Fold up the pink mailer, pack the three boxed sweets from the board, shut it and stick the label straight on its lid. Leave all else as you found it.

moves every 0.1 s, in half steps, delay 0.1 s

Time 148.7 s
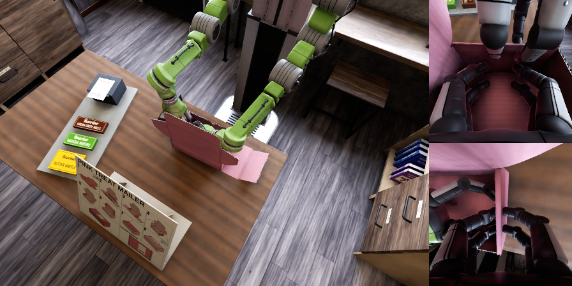C563 R468704377517598486412521543003t518491641i518510641m482509641r482490643e494645454 L474713372426556538546500589039t518528646i518473646m482473646r482528646e568655404

R502500504t500499500i500501500m500501500r500499500 Li500498501
R500500504t500499500i500501500m500501500r500499500 Li500498501
R497502504t500498500i500501500m500501500r500499499
R496502504t500498500i500502500m500502500r500498499 Lr500503501
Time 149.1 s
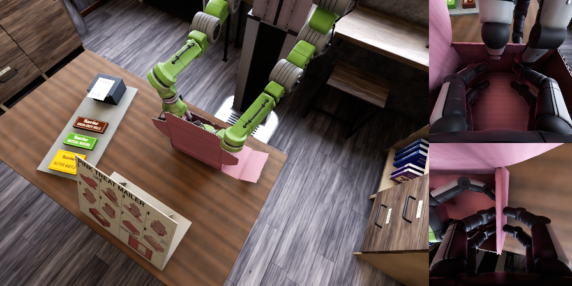C563 R468704378517598486412521542008t519488641i518512641m482511642r482488644e494645455 L474712372426555538546500589040t518528646i518472646m482472647r482527647e568655404

R494500505t500489502i500510502m500511502r500488501
R494500505t500484504i500512503m500513503r500484502 L500510504499502498500
R495500503t500487504i500511504m500512503r500486502 Li500498501
R495500503t500495503i500507503r500494502 Lr500503501
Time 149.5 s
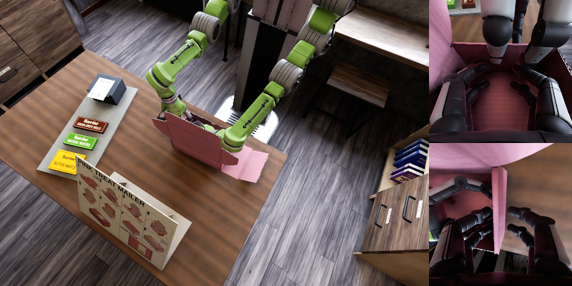C563 R467704378517598486412521542026t519478644i518520643m482520644r482478645e493645455 L474712372426556539547500588039t518528646i518472646m482472647r482527647e568655404

R495498503i500504502m500504502
R495498503 Lr500504501
R498494505 Li500497501
R503488510504502498500i500501500m500501500
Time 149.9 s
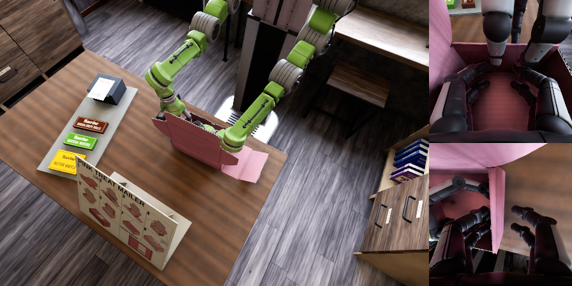C563 R466704379517598486412521542038t519473647i518527646m482527647r482472647e493645455 L474712372427556539547500588039t518528646i518473647m482472647r482527647e568655404

R505482515505504497500
R508480516505504497500
R504476513505504497500
R496468509 Lr500504501
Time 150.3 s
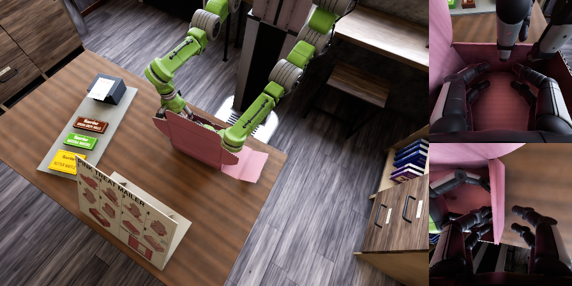C563 R468700382518598489413521545039t519473647i518528646m482528647r482472647e494643456 L474712372427556539547500588039t518528646i518473647m482472647r482527647e568655404

R488472508 Lm500498500
R486484507
R488494508 Li500496500r500505501
hold
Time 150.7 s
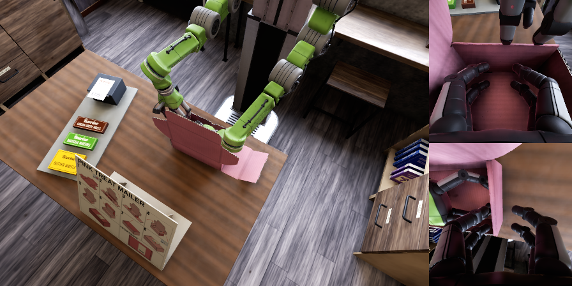C563 R465695383518598490413521545039t519473647i518528646m482528647r482472647e493640456 L474712372427556539547500588039t518528646i518473647m482472646r482527646e568655404

Li500496501m500498501
R500498500
Lm500497501
R500504500
R497512499
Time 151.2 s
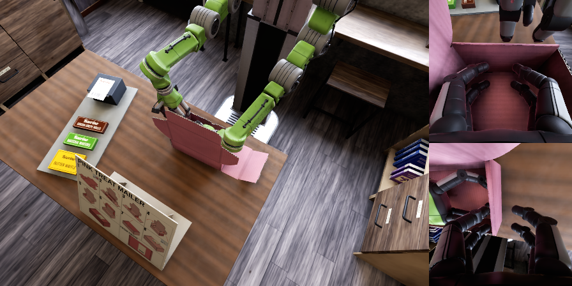C563 R465695383518598490413521545039t519473647i518528646m482528647r482472647e492640456 L474712372427556539547500588040t518528646i518472647m482472646r482527646e568655404

R496516500
R496516502
R498516501 Lr500506502
R501516502
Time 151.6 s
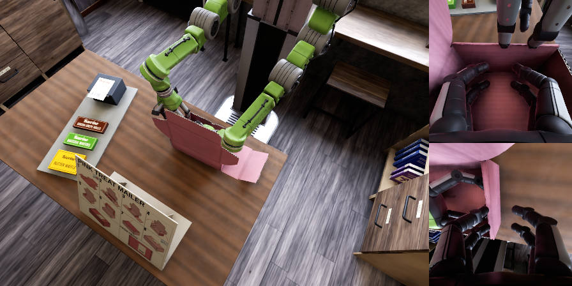C563 R464698383519598490413521545039t519472647i518528646m482528647r482472647e492641456 L474712372427556539547500588040t518528646i518472647m482472647r482527646e568655404

R501514502
R499514503
Rt500501500
R498508505r500502500
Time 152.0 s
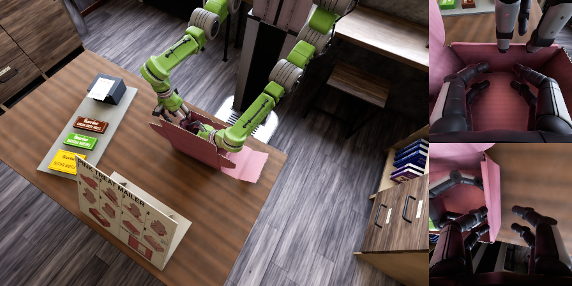C563 R465700383519598489413522545041t519470647i518528646m482528647r482470647e492642456 L474712372427556539547500588041t518528646i518471647m482472647r482527647e568655403

Rr500503500 Lr500507501
Rt500504499i500496499m500496499r500505499 Li500498500
Rt500507498i500491498m500491498r500510498
R498500505
R496488506t500506499 Lr500507501
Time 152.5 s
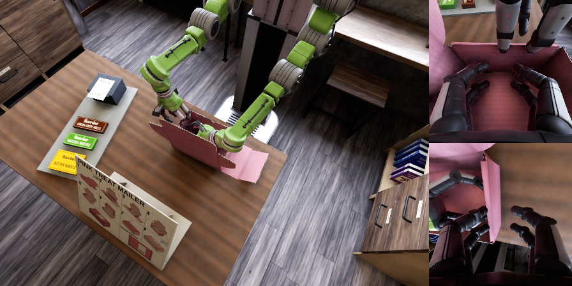C563 R465700383519598489414522545037t519471646i518524645m482524646r482471646e492642456 L474712372427556539547500588040t518528646i518471647m482472647r482528647e568655403

R494484505t500506500i500497500m500497500r500508499
R494490505
R496502504t500496501i500509502m500508502r500496501 Li500498501
R499510503t500494501m500509502 Li500499501
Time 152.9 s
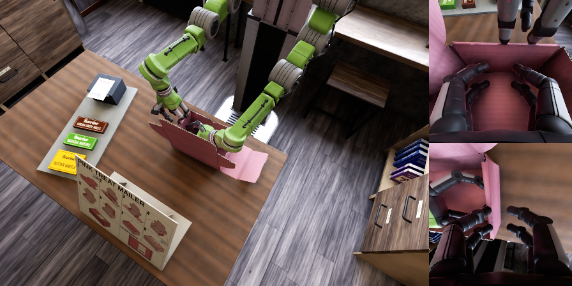C563 R464697383519598490413521545024t519478646i518518645m482519645r482478645e492641456 L473712372427556539547500588040t518528646i518471646m482472647r482528646e568655404

R500512500
R500500500t500496501 L500500500500500500500
Rt500496501r500497501
Rt500496501r500497501 L500500500
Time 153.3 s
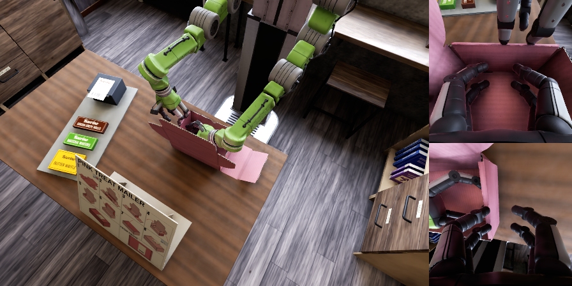C563 R463698384519598490413521545037t518474646i518527646m482527647r482474646e492641456 L474712372427556539547500588041t518528646i518471647m482471647r482529647e568655404

Rt500499500 Li500499500m500500499r500503501
R504500503t500501500 Lr500502501
Rr500496501 Lm500501500r500501501
R504510503 L503506505m500501500r500500501
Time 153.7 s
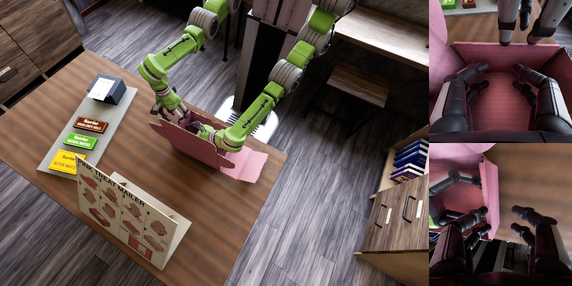C563 R463698384519598490413521545040t518471647i518527646m482527647r482474646e492641456 L473712372426556539547500588040t518528646i518472647m482471646r482532647e568655404

R505522502r500495501 L504512509
R506524504501502502500 L504514509m500501500r500499500
Li500501500
Rr500494503
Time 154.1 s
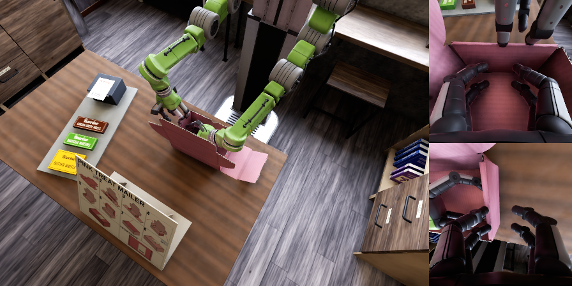C563 R463698383519598489414522546039t518472647i518527646m482527647r482474644e492641456 L474712373426555538546501589041t518528646i518470647m482471646r482528647e568655404

Rr500494504 L501512502499502498500
Rr500493504 L502512504i500502499r500501501
Rr500493505
hold
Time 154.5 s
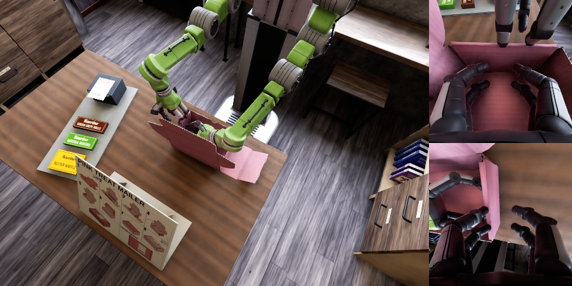C563 R463698384519598489414522546039t518472647i518527646m482527647r482474644e492641456 L474712372427556539547500588040t518528646i518471647m482472646r482529647e568655403

Rr500492505
R506526504
R506534504r500491505 Li500499501r500501501
hold
Rr500490505 Lr500501501
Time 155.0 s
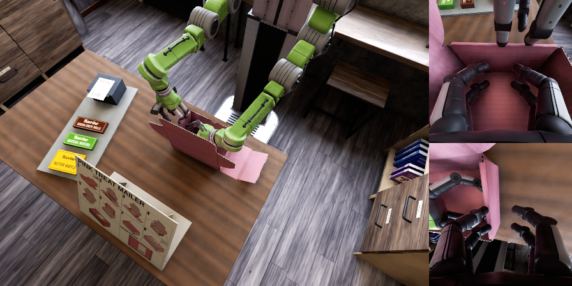C563 R463698383519597489414522546039t518472647i518527646m482527647r482474645e491641456 L474712373427556539547500588039t518528646i518472646m482472647r482528647e568655403

Lm500501500
Rr500489505
R506534504 Lr500502501
Rr500488505
hold
R506538504r500487505
R506542504
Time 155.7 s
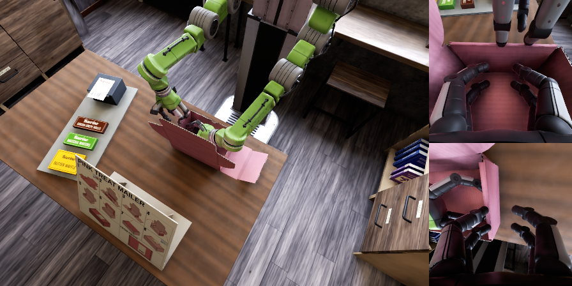C563 R463698384520597489414523546039t518472647i518527646m482527647r482473645e491641455 L474712373426556539547500588040t518528646i518472647m482472647r482528647e568655404

R506544504r500487506
Rr500487506
Lr500503501
Rt500500499r500487506
Lr500504501
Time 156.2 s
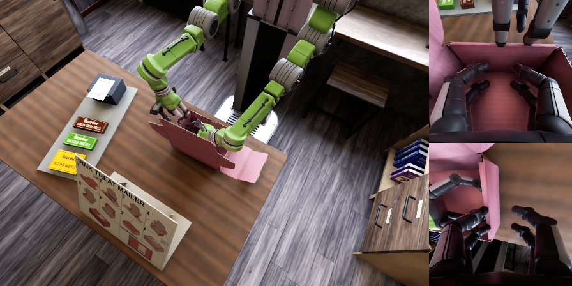C563 R463699384521597488414524545040t518472646i518527646m482527647r482472645e491641455 L474712373426556539547500588040t518528646i518472647m482472647r482527647e568655404

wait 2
R508532503t500500501
R508520503r500488507
R508506503r500488506 L501512502498500496500r500504501
R508496503 L499512503496500493500
R509494500 L500512504496502491500i500499500m500499500
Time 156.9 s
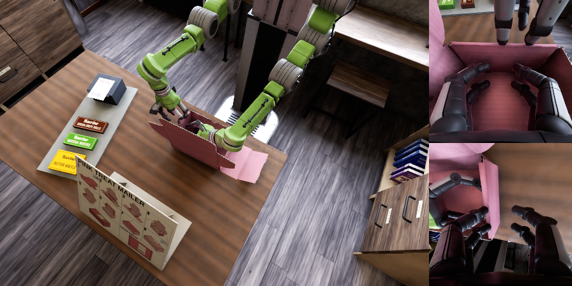C563 R463698384520597489414523546040t518472647i518527646m482527647r482474648e491641455 L474712372427556539547500588039t518528646i518473647m482473646r482529647e568655404

Rr500487502 L501512506496502491500i500498500
R504496498r500504497 L502512508495500494500r500501500
Rr500509496 Lm500498500
Rr500509496 Li500498501r500500501
